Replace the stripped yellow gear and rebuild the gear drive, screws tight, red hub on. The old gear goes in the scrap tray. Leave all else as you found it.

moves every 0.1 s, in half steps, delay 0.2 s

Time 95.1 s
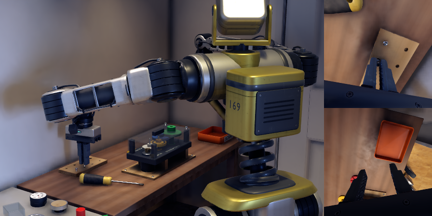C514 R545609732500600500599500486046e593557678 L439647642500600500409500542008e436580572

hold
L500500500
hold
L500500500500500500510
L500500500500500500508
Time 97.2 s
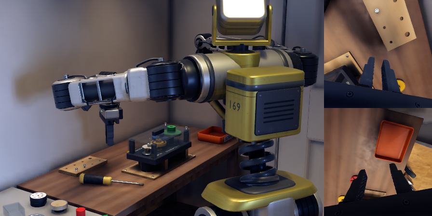C514 R545609732500600500599500486046e593557678 L464631658500600500490500599016e442574590

L590456557500608500500
L587460556500604500500
L582464553500600500500
L585468554500602500500
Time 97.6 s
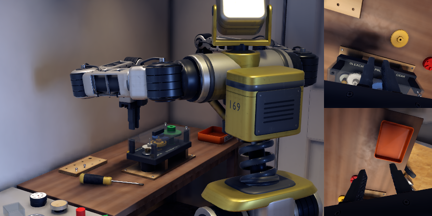C514 R545609732500600500599500486046e593557678 L484621671500600500566500576016e453569606

L587474556500604500500
L575484548500592500500
L555496537500574500500
L532514520500542500500
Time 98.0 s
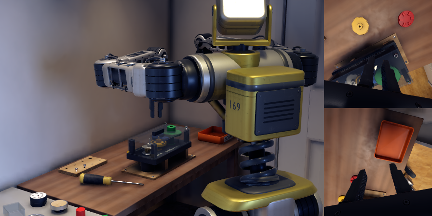C514 R545609732500600500599500486046e593557678 L503615682499600500599501511016e469564618

L515528509502514499500
L503522503
hold
L500500500
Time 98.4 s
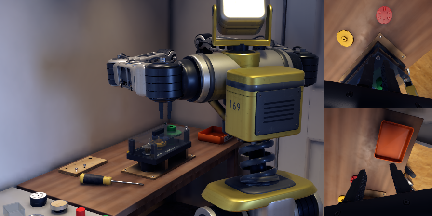C514 R545609732500600500599500486046e593557678 L507619685500600500600500491016e474566621

hold
L500502500
L500510500
L500520500
L500524500
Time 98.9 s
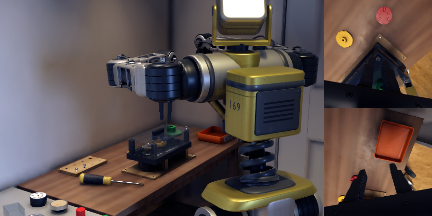C514 R545609732500600500599500486046e593557678 L507620685500600500600500492016e474566621

L500520500
L500512500
L500504500500500500484
hold
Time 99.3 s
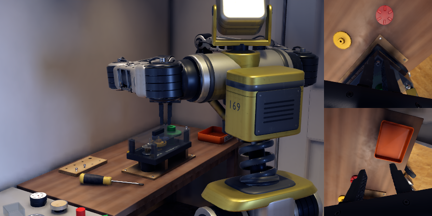C514 R545609732500600500599500486046e593557678 L507624685500600500600500492016e474568621

hold
hold
L500500500500492500500
L500500500500450500500
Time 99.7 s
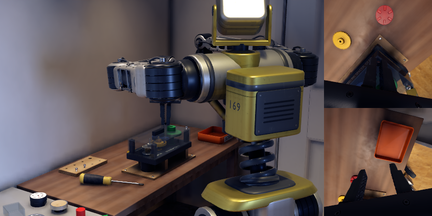C514 R545609732500600500599500486046e593557678 L507624685500600500600500492008e474568621

L500500500500406500500
L500500500500388500500
L500500500500384500500
L500500500499382498500
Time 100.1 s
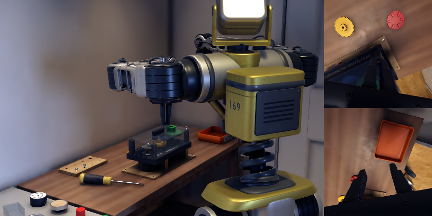C514 R545609732500600500599500486046e593557678 L507624685499600500587500548008e474569621

L500500500499382498500
L500500500500382500500
L500500500500382500500
L500500500500382500500
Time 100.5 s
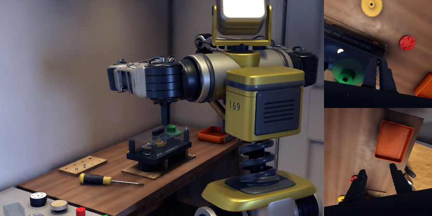C514 R545609732500600500599500486046e593557678 L507624685500600500517500599008e474569621

L500500500500382500500
L500500500500382500500e502512499
L500500500500382500500
L500500500500382500500
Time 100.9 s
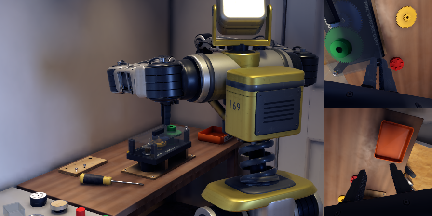C514 R545609732500600500599500486046e593557678 L507624685500600500433500574008e475571621

L500500500500382500500
L500500500500382500500
L500500500500382500500
L500500500500382500500
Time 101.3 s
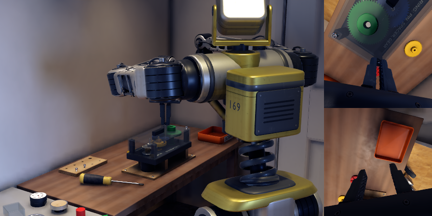C514 R545609732500600500599500486046e593557678 L507624685500600500400500494008e475573620

L500500500500382500500
L500500500500382500500e503514497
L500500500500382500500
L500498500500382500500
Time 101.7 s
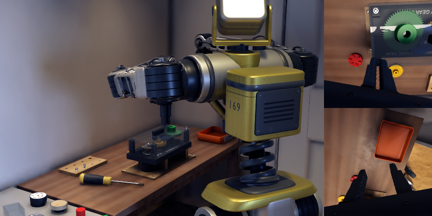C514 R545609732500600500599500486046e593557678 L507624685500600500442500418008e475575620

L500498500500382500500
L500498500500384500500
L500498500500392500500
L500498500500432500500
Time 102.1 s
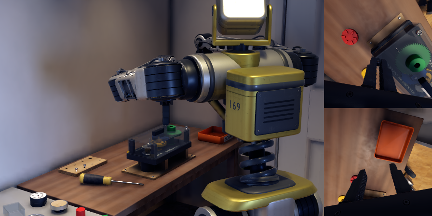C514 R545609732500600500599500486046e593557678 L507624685500600500527500404008e476577620

L500500500500476500500
hold
hold
L500486500
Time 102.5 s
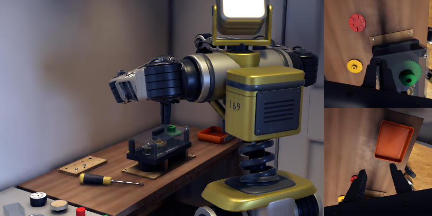C514 R545609732500600500599500486046e593557678 L507624685500600500555500417008e477577620

L498472499500502500500
L488466493500512500500
L474470486500528500500
L450486474500552500500
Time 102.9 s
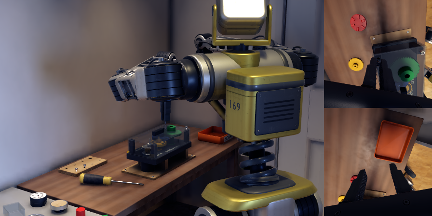C514 R545609732500600500599500486046e593557678 L506619684500600500552500414008e475575620

L432502460500572500500
L427516457498582499500
L427522459498588501500
L422530456500594500500
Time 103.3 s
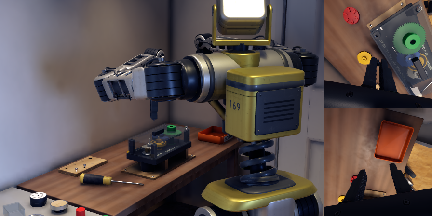C514 R545609732500600500599500486046e593557678 L493618677500600500505500400008e462575612

L415536452500598500500
L412540451500598500500
L415538452500598500500
L415538452500600500500
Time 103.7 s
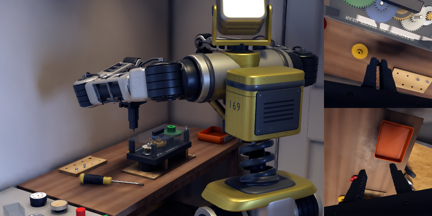C514 R545609732500600500599500486046e593557678 L474626667500600501437501422008e449577599

L413538453500600500500
L415538452500598500500
L420536455500592500500
L437536465501574502500
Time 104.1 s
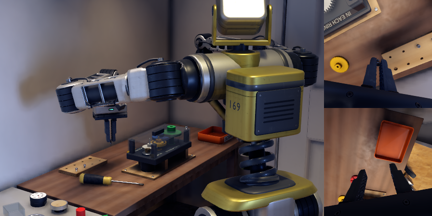C514 R545609732500600500599500486046e593557678 L455634657501600500401501486008e441578586

L456536474501554502500
L476534486500530500500
L491530496500510500500
L498518501
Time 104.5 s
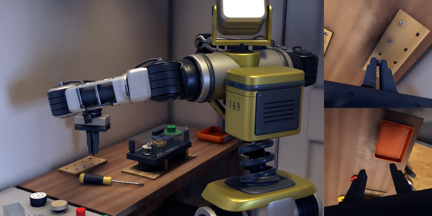C514 R545609732500600500599500486046e593557678 L445642651501600500404501528008e438579579

hold
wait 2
L500504500
L501510502
L501512502
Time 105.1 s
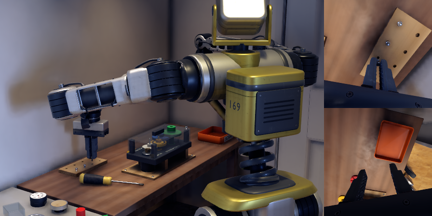C514 R545609732500600500599500486046e593557678 L444644651500600500404500529008e439580579

L501512502
L501510502
L500510500
L500510500
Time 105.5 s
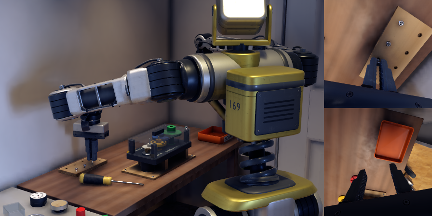C514 R545609732500600500599500486046e593557678 L445647651500600500404500528008e439581580

hold
L500502500
hold
hold
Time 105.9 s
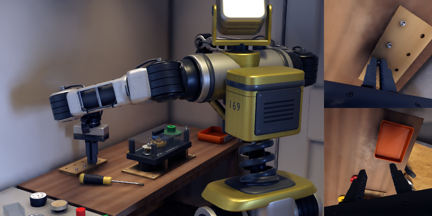C514 R545609732500600500599500486046e593557678 L445649651500600500404500529008e440582580

L500500500500500500510
L500500500500500500508
hold
hold
hold
